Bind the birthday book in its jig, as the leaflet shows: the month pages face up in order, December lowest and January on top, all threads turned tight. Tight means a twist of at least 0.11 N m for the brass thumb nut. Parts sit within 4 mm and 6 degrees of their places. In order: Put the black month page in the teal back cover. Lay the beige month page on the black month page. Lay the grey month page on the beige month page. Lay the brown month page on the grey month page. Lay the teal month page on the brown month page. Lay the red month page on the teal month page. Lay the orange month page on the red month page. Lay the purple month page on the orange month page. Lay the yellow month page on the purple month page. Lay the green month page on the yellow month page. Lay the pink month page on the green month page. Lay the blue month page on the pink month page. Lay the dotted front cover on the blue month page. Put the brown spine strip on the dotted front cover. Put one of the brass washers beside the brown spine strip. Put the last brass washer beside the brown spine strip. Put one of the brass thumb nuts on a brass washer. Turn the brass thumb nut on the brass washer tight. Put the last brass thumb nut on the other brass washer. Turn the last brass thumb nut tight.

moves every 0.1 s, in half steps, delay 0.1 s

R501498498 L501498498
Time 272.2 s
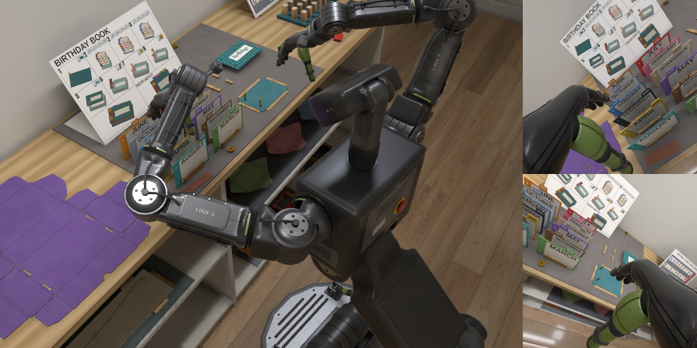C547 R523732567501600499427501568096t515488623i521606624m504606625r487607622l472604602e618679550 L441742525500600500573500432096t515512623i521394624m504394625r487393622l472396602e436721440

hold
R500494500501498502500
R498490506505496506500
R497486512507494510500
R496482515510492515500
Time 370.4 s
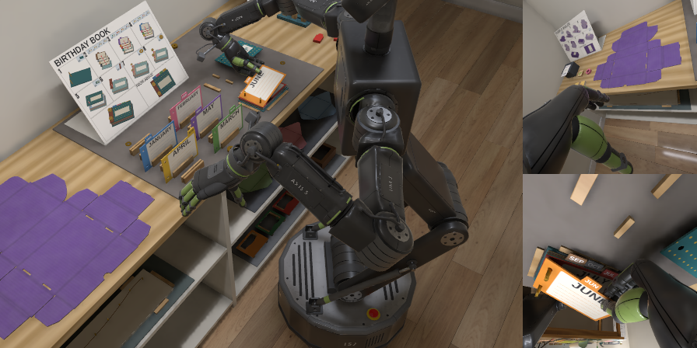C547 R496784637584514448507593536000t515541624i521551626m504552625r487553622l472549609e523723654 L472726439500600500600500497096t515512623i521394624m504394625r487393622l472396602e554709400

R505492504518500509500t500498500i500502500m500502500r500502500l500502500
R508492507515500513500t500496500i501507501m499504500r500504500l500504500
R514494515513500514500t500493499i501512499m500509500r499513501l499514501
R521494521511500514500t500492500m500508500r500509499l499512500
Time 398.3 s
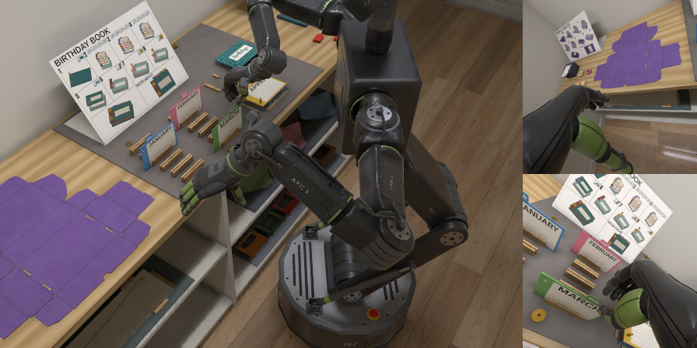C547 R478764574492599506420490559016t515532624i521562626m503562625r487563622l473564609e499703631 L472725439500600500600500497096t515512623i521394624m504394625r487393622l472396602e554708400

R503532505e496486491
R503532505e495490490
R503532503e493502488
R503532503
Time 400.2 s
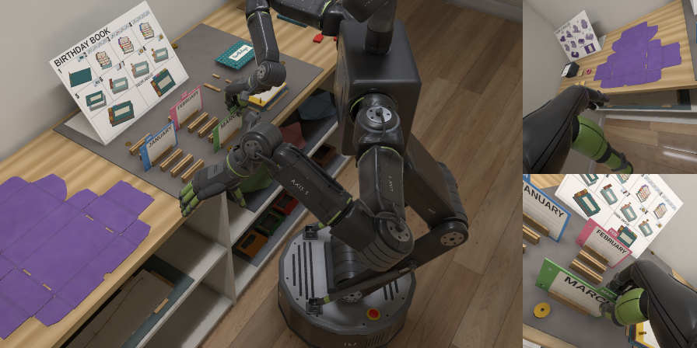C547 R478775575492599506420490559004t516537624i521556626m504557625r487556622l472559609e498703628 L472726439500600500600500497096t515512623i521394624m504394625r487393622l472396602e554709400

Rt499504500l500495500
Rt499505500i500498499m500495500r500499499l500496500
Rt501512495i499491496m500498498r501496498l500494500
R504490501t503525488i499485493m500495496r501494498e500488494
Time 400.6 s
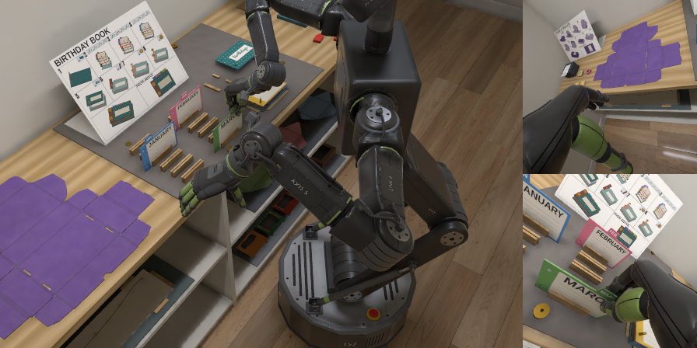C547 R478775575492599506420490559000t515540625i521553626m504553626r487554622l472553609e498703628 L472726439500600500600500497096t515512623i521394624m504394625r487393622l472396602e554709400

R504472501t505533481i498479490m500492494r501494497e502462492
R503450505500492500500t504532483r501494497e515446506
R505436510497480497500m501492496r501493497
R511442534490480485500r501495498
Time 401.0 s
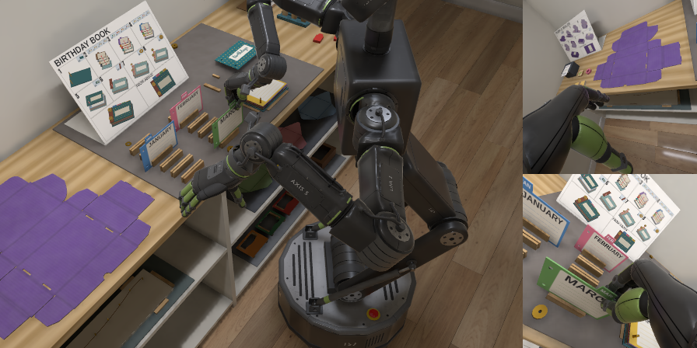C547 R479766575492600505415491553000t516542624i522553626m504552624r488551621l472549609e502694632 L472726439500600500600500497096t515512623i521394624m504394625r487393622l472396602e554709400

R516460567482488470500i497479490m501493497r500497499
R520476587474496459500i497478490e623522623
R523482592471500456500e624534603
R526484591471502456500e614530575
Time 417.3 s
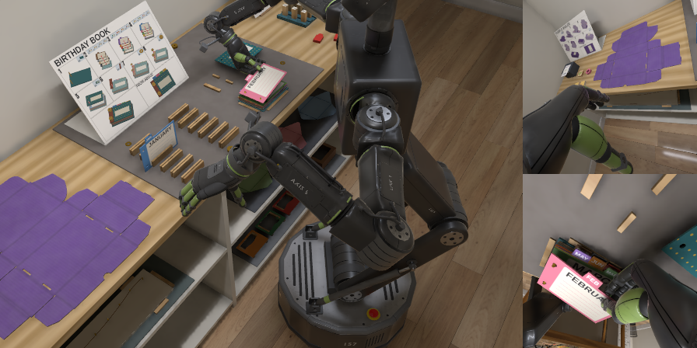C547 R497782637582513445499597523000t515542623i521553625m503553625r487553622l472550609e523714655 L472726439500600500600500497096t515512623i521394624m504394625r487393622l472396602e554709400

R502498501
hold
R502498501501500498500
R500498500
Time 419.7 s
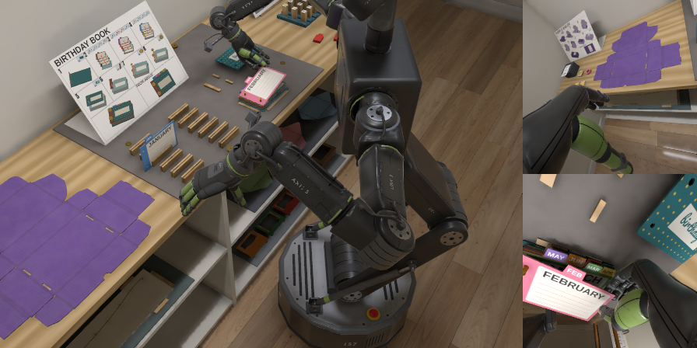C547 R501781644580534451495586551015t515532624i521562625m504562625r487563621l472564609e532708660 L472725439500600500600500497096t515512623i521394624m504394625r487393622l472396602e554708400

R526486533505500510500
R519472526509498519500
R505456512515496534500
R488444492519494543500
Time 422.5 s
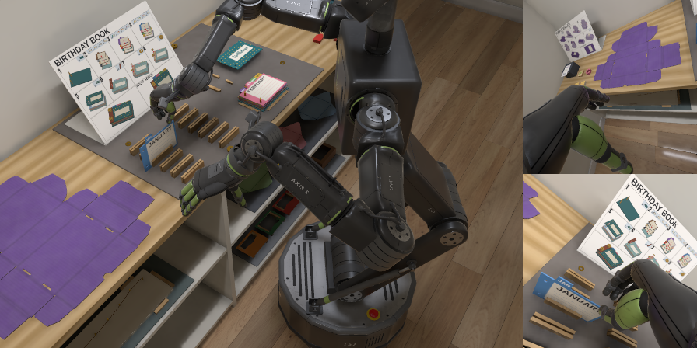C547 R426763556491599506419489558015t515531624i521562625m504562625r487563622l472565609e489695601 L472725439500600500600500497096t515512623i521394624m504394625r487393622l472396602e554708400

R501498502
R501498504
hold
hold
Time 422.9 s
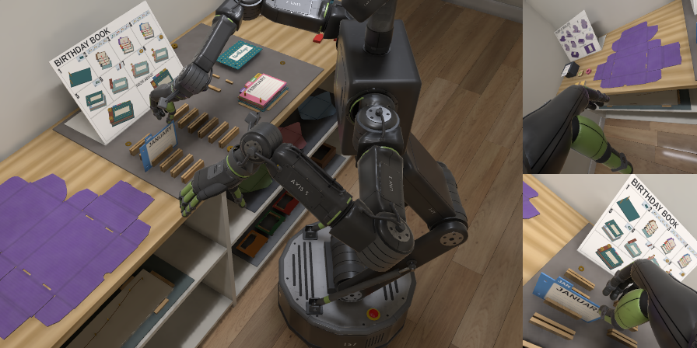C547 R426763556491599506419489558015t515531624i521562625m504562625r487563622l472565609e490695601 L472726439500600500600500497096t515512623i521394624m504394625r487393622l472396602e554709400

hold
hold
R502512501
R504528501
R504534501
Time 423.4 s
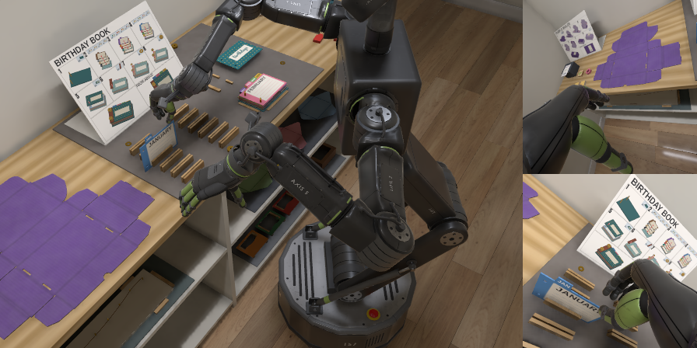C547 R426765556491599506419489558015t515531624i521562625m504562625r487563622l472565609e489696601 L472726439500600500600500497096t515512623i521394624m504394625r487393622l472396602e554709400

R501534502
R501532502
R503530503
R503518503
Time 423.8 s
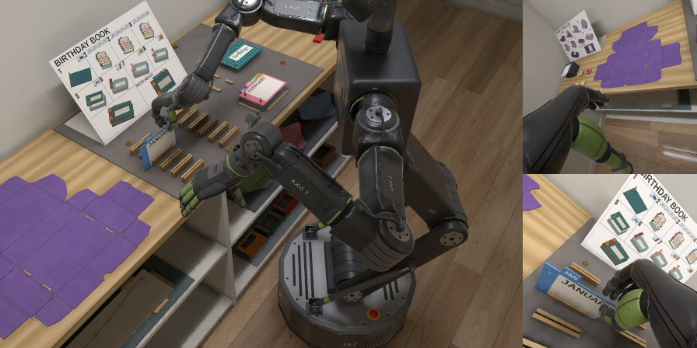C547 R426773556491599506419489558015t515531624i521562625m504562625r487563622l472565609e488700600 L472726439500600500600500497096t515512623i521394624m504394625r487393622l472396602e554709400

hold
hold
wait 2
Rt500504500i500496500m500496500r500495500l501495500
hold
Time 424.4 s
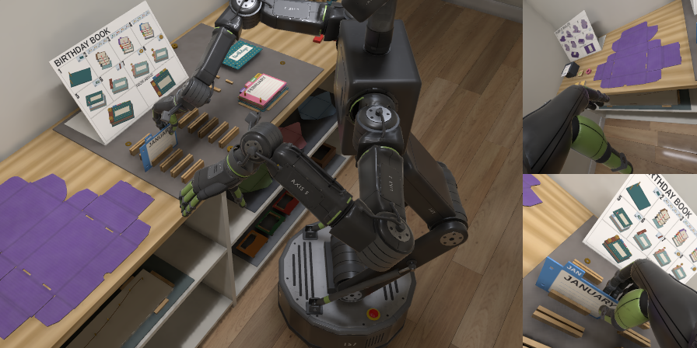C547 R426775556491599506419489558014t515532624i521561625m504562625r487562622l472564609e488701600 L472726439500600500600500497096t515512623i521394624m504394625r487393622l472396602e554709400

Ri500495500m500496500r501495500l500495500
Rt500503500i500495500m500496500r501495500l500495500
Rt500503500i500495500m500496500r500495500l500495500
Ri500495500m500496500r500495500l500495500
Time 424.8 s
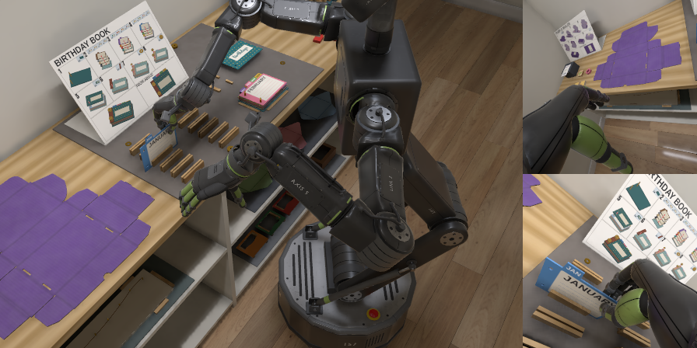C547 R426775556491599506419489558004t515536624i521555626m504556625r488555622l472557609e488701600 L472726439500600500600500497096t515512623i521394624m504394625r487393622l472396602e554709400

R502498501t500503500i500495500m500496500r500496500l500496500
R502498501t500503500i500500499m500496500r500500499
Rt500503500
Rt501505498i500494498m500499499r500498499l500495500
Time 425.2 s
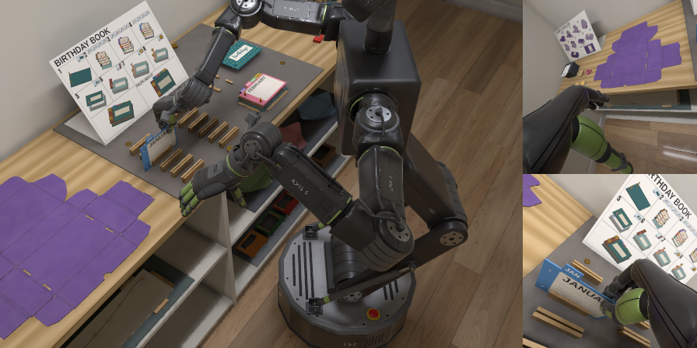C547 R426775556491599506419489558000t515538624i521553625m504553626r487554621l472553609e488701600 L472726439500600500600500497096t515512623i521394624m504394625r487393622l472396602e554709400

R504496501t502518493i499486496m500496497r501497499
R502482501t504529485i498480492m500492495
R502464501t504531484i498479490m500490495r501495498
R505442504498490499500i497479490
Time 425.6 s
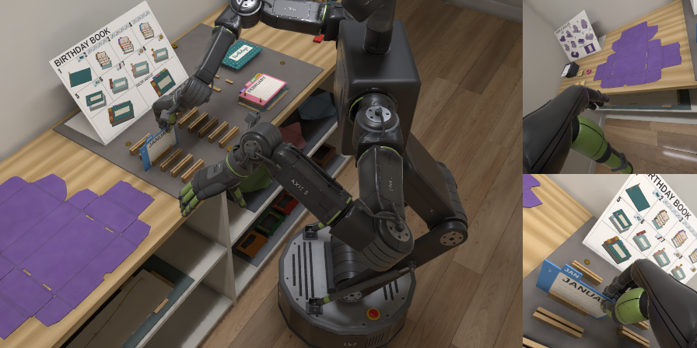C547 R426772556491599506419489558000t515541623i522551626m504552625r488553621l472549609e489699600 L471726439500600500600500497096t515512623i521394624m504394625r487393622l472396602e554709400

R513438514497480495500r500496498
R535456545489482482500t504531484
R556478579480490469500r500498499
R570490595476498462500
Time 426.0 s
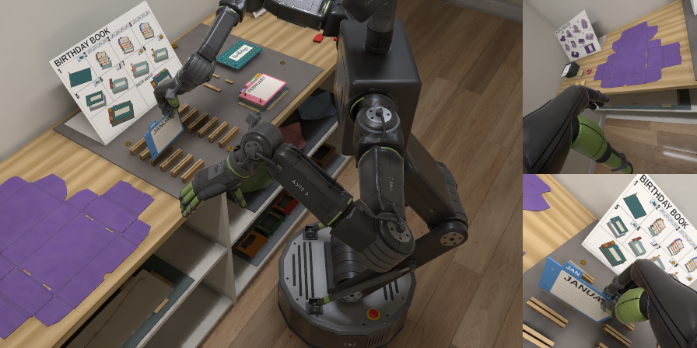C547 R433763564503600498413504549000t515541623i522552626m503551624r488551621l472548609e494693616 L472726439500600500600500497096t515512623i521394624m504394625r487393622l472396602e554708400

R573496598474502459500e554502607
R576498597474504459500e559508598
R576500595474504459500e562514589
R576500597475504457500
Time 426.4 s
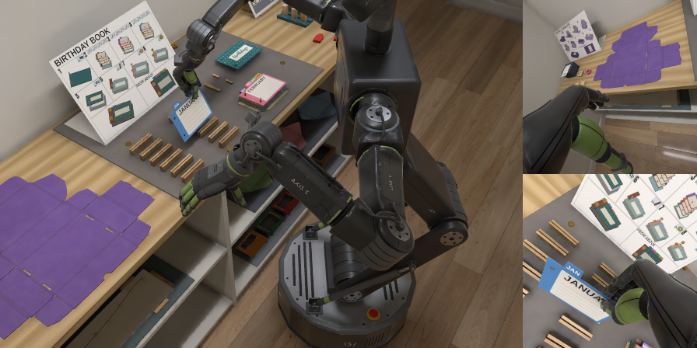C547 R450762584532592479420538547000t515541623i522552626m503552625r488552621l472548609e507694639 L472726439500600500600500497096t515512623i521394624m504394625r487393622l472396602e554709400

R575502599475504457500
R575504599475504457500
R578504598475504457500i497478489
R578504596475504457500
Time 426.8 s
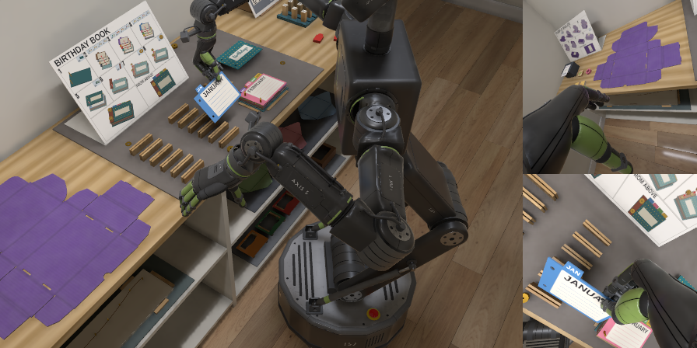C547 R467762604557573462438568539000t515541623i522552626m503552625r488552621l472548609e521700653 L472726439500600500600500497096t515512623i521394624m504394625r487393622l472396602e554709400

R578506596477504458500
R575514593477504458500
R574526588475504457500e530520517
R572544583475504457500e516526511 Le500498500
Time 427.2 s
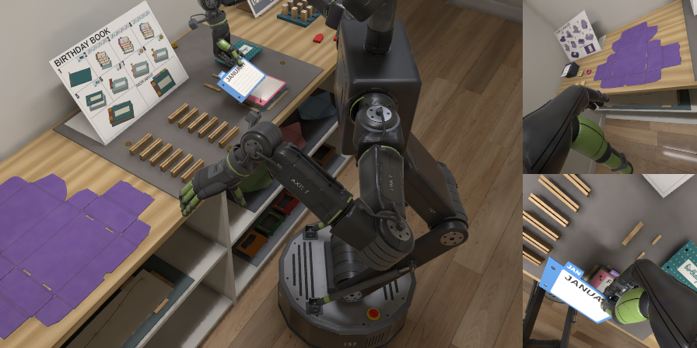C547 R484764624574544449464590525000t515541623i521552626m503551624r488551621l472548609e530706659 L472726439500600500600500497096t515512623i521394624m504394625r487393622l472396602e554709400

R566556575476504460500
R554556559480502467500
R538548542486500475500
R521524521493500488500
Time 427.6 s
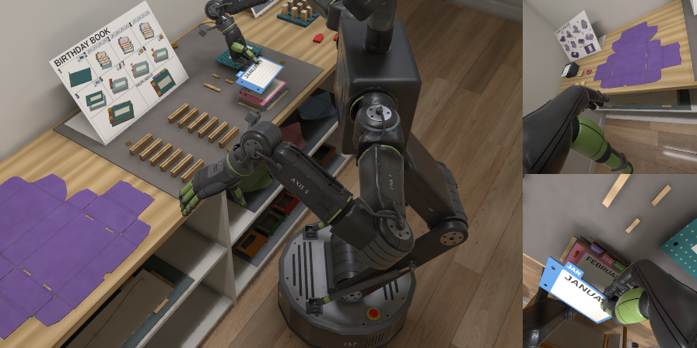C547 R495775637580516443489599512000t515541623i521552626m503551624r488551621l472548609e529713659 L472726440500600500600500497096t515512623i521394624m504394625r487393622l472396602e554708400

R509506505
R502498499500500500500
hold
hold
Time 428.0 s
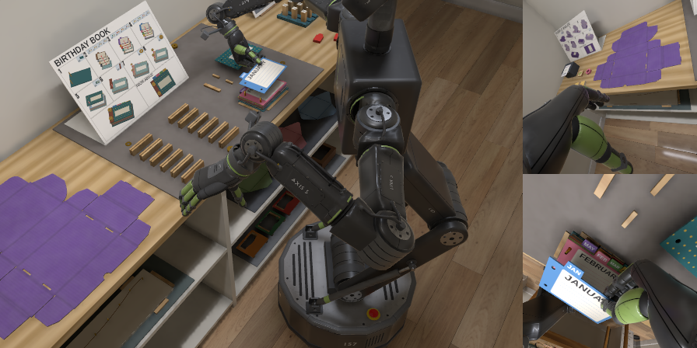C547 R496776638580514442490599511000t515541623i521552626m503551624r488551621l472548609e529714659 L472725439500600500600500497096t515512623i521394624m504394625r487393622l472396602e554708400

R502498501
hold
Rt503530484
R502498499
hold
R502498499
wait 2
R502506501505502497500
R502516501508504494500
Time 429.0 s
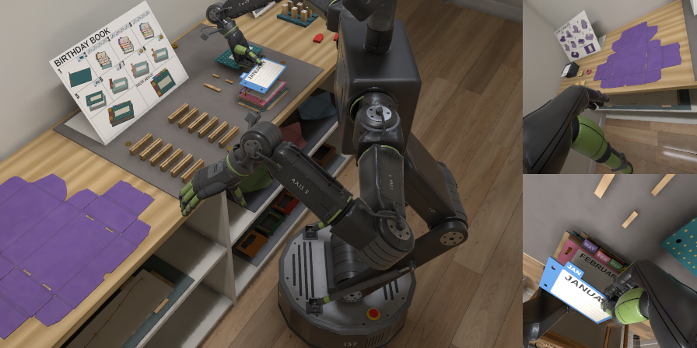C547 R496776638580514442491599511000t515541623i521552626m503551624r488551621l472548609e529714659 L472725439500600500600500497096t515512623i521394624m504394625r487393622l472396602e554708400

R502520499509504492500
R502518499509504492500
R502510501
hold
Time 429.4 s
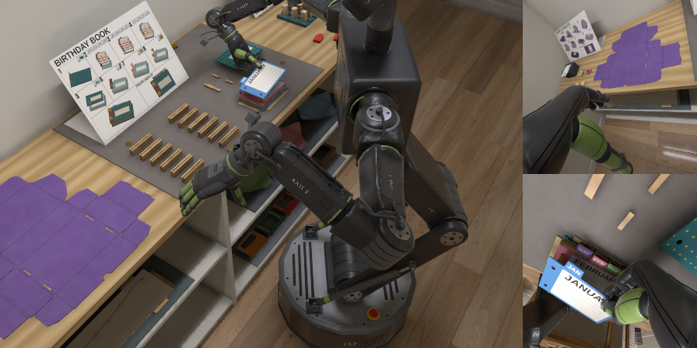C547 R496780638579513441497598518000t515541623i521552626m503551624r488551621l472548609e527716658 L472726439500600500600500497096t515512623i521394624m504394625r487393622l472396602e554708400

hold
R502498499
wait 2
R500500500501500498500
R498502499
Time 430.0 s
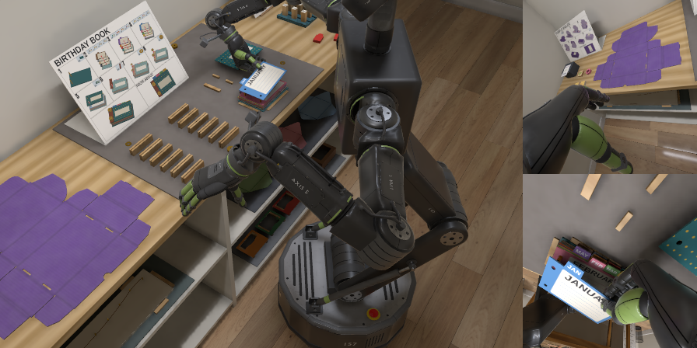C547 R496780638579513441497598518000t515541623i521552626m503551624r488551621l472548609e526716657 L472725439500600500600500497096t515512623i521394624m504394625r487393622l472396602e554708400

R501504498t502530484i498477488m502491495r500499500
R502506499
R504506501502500499500
R504504501505500497500i498477489m500492496r500498499
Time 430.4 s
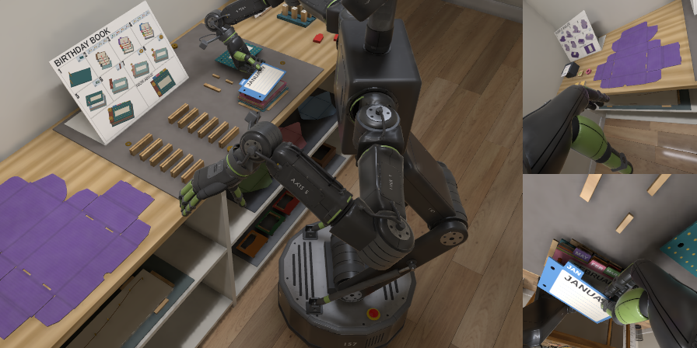C547 R496782637580513441498598518000t515541623i521552626m505552625r487552621l472548609e525716657 L472726439500600500600500497096t515512623i521394624m504394625r487393622l472396602e554708400

R504502501507500496500
R504500499508500494500
R502498499510500493500
R501498498510500495500m502491495
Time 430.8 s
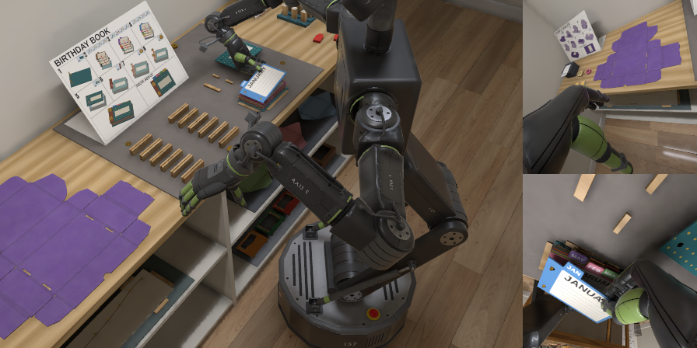C547 R496783637580513441502597524000t515541623i521552626m503552625r487552621l472548609e524716656 L472726439500600500600500497096t515512623i521394624m504394625r487393622l472396602e554708400

R501498498506500495500
hold
Rm500492496r501497499
hold
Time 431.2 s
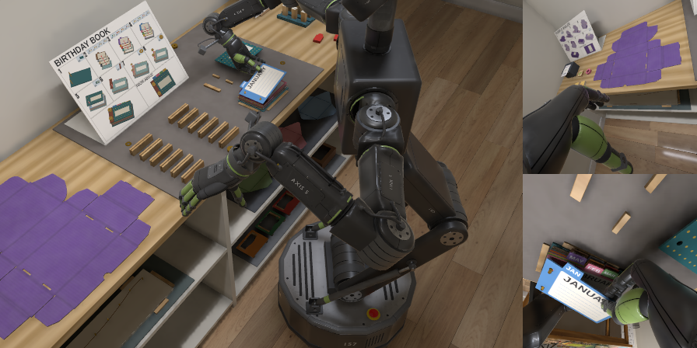C547 R496782637580513442504596527000t515541623i521551626m505552625r487552621l472548609e523716655 L472726439500600500600500497096t515512623i521394624m504394625r487393622l472396602e554708400

hold
R500498500501498502500
R500496500503496503500
R500496500
R500498500502498499500
R500500500503500497500
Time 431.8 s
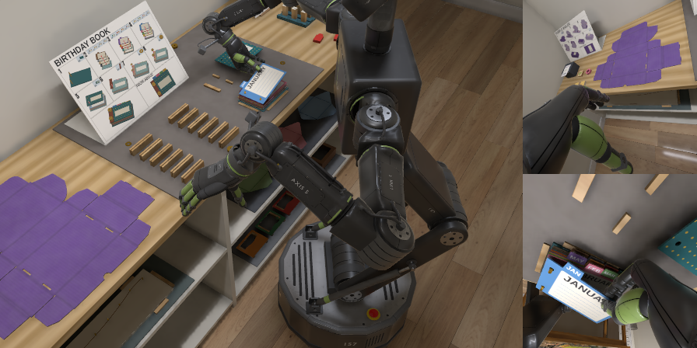C547 R496782637581515444503596529000t515541623i521552626m505552625r487552621l472548609e523716655 L472725439500600500600500497096t515512623i521394624m504394625r487393622l472396602e554708400

R502498499503500497500
R502498499504500499500
R501498498504500499500
hold
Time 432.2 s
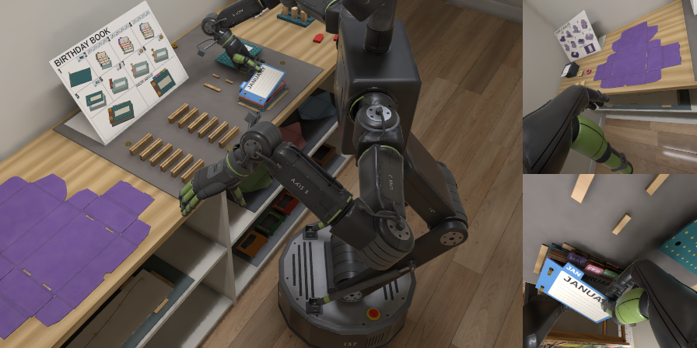C547 R496782637581515444504595531000t515541623i521551626m505552625r487552621l472548609e522716655 L472726439500600500600500497096t515512623i521394624m504394625r487393622l472396602e554708400

R502498501
hold
hold
R502496499509500498500t502523489i499483492m500494497
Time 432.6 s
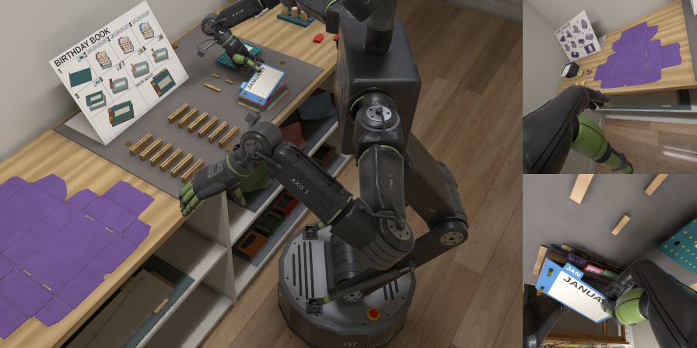C547 R495782637582515444505595532000t515541623i521551626m505552625r487552621l472548609e522716655 L472726439500600500600500497096t515512623i521394624m504394625r487393622l472396602e554708400

R502494499520500497500t501508497i500494498m500498499r500499500
R502492501522500504500t500499500i500501500m500501500r500501500l500501500
R505492504518500511500t500497500i500504500m500503500r500503500l500504500
R513492512514500515500t500496500i500506500m500505500r500503499l499505500e532476520 Le500502500
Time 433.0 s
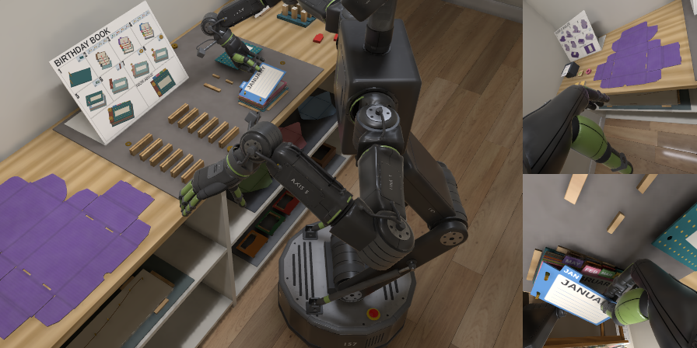C547 R496782637581523446503590543000t515538624i521552626m505553625r487554622l472549609e523714655 L472726439500600500600500497096t515512623i521394624m504394625r487393622l472396602e554708400

R521494521513500514500t500492500i500513500m500509500r500509499l499512500
R524496526509500513500t500492500i500509500m499507500
R526496526507500510500t500496501i500505500r500505500
R528496531t500500501l501505500
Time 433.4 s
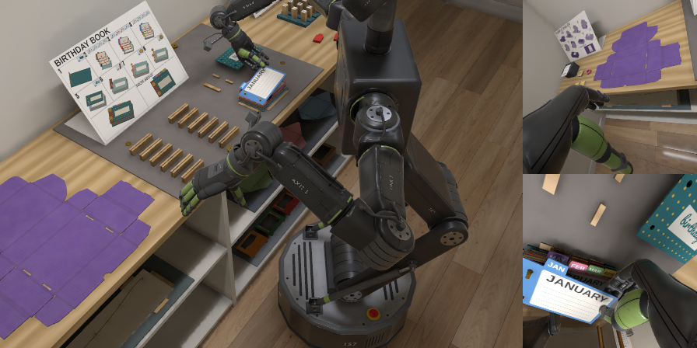C547 R500781642578536449494586551017t515530624i520563626m504562625r487563621l471561609e533710661 L472725439500600500600500497096t515512623i521394624m504394625r487393622l472396602e554709400

R529496537503502503500
R524492547505510506500i501499500
R520484554508520509500
R513476562514532510500l500501500
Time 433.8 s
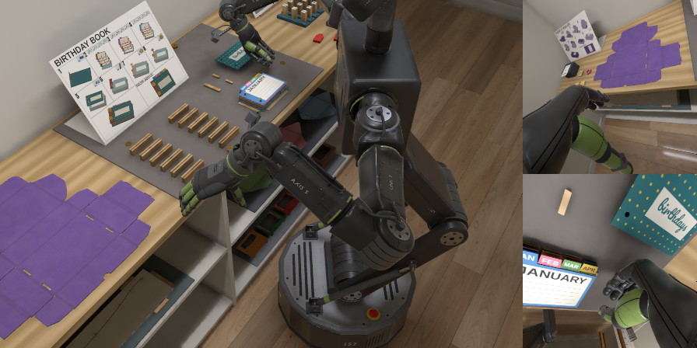C547 R505780652572542445494583555015t515532625i521562626m504562625r487562621l472564609e543710665 L472726439500600500600500497096t515512623i521394624m504394625r487393622l472396602e554709400

R506472564517542513500
R504472564518546516500
R503474561518546516500
R500482556518544516500
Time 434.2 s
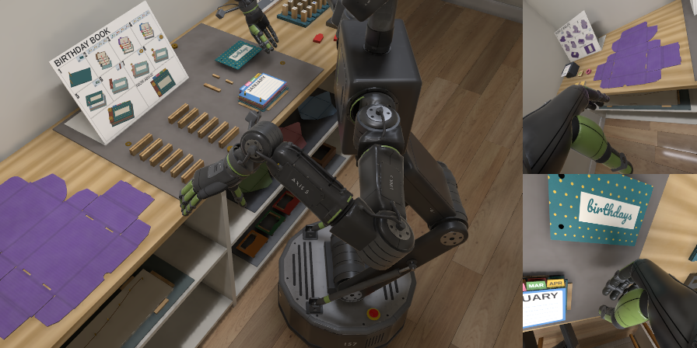C547 R505775666546557431505575566015t515532625i521562626m504562625r487562621l472565609e554710667 L472725440500600500600500497096t515512623i521394624m504394625r487393622l472396602e554709400

R497490553519544514500
R492500548519546514500
R492508543520546516500
R490512541520546516500
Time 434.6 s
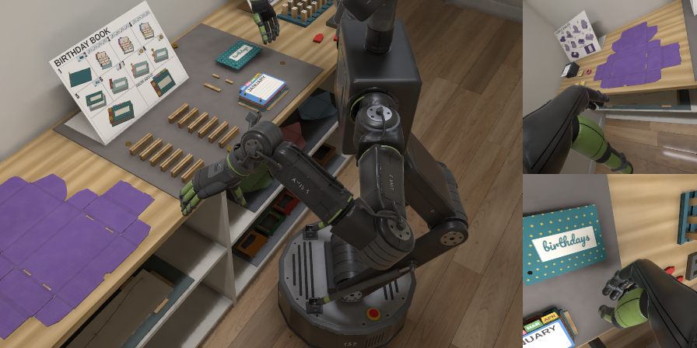C547 R502776677514570430521567571015t515532625i521562626m504562625r487562621l472565609e562711668 L472725440500600500600500497096t515512623i521394624m504394625r487393622l472396602e554709400

R489514538518544516500
R489516536518544516500
R489516536521546514500
R487516538521546514500
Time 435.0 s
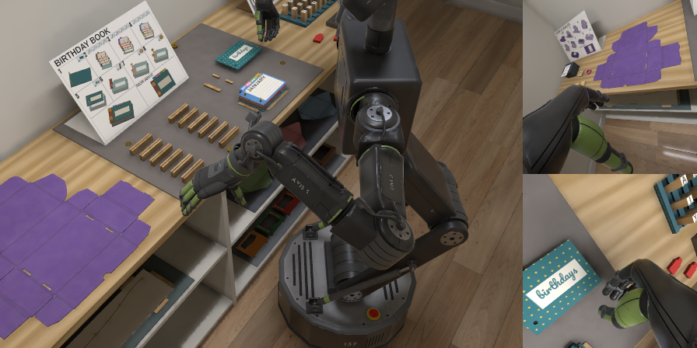C547 R498780686483579441538560570015t515532625i521562626m504562625r487562621l472565609e567713668 L472725440500600500600500497096t515512623i521394624m504394625r487393622l472396602e554709400

R488516534518542516500
R494510521510526509500
R498502506503510503500
hold
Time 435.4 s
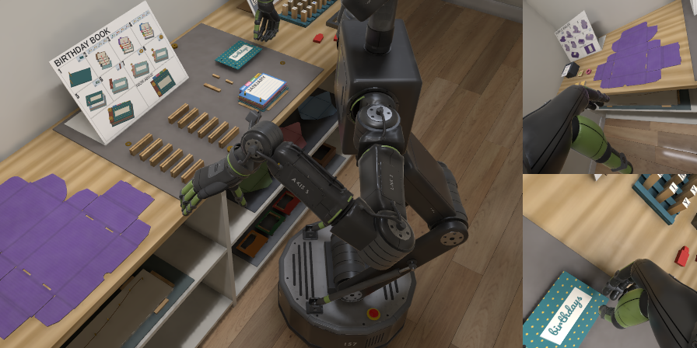C547 R496782691466582453548558566015t515532625i521562626m504562625r487562621l472565609e570713668 L472725440500600500600500497096t515512623i521394624m504394625r487393622l472396602e554709400

hold
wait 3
R499498498
hold
hold
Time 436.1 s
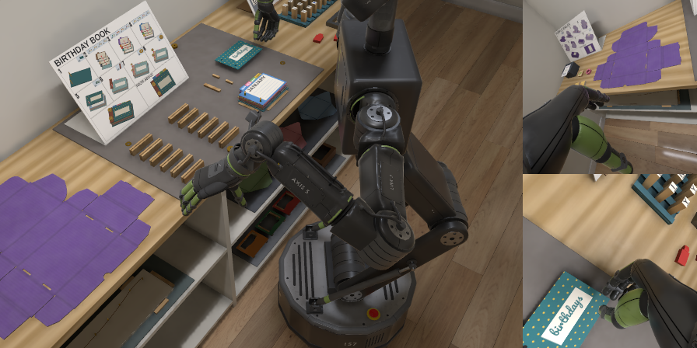C547 R495782691466582453548557566015t515532625i521562626m504562625r487562621l472565609e570713668 L472725440500600500600500497096t515512623i521394624m504394625r487393622l472396602e554709400

hold
R492510498t500490499i500509499m500509500r500509500l500509500
R487524496500498500500
R487528496t500492500m500508500
R490524497
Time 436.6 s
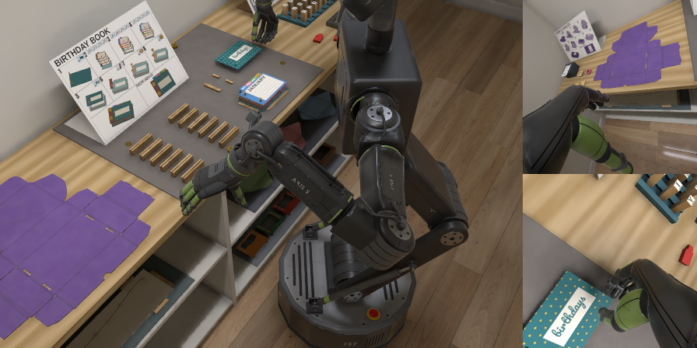C547 R494786690467582453548558566030t515524624i521569625m504570625r487570621l472572609e566713668 L472725440500600500600500497096t515512623i521394624m504394625r487393622l472396602e554709400

R494518498
R499516498
R501508498
hold
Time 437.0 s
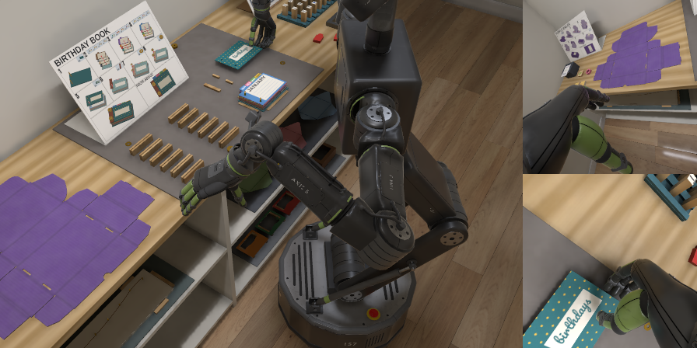C547 R492790690467582453548558566033t514522625i521571625m504571625r487571621l472573609e564713668 L472725440500600500600500497096t515512623i521394624m504394625r487393622l472396602e554709400

hold
R501500498
R501504498
hold
hold
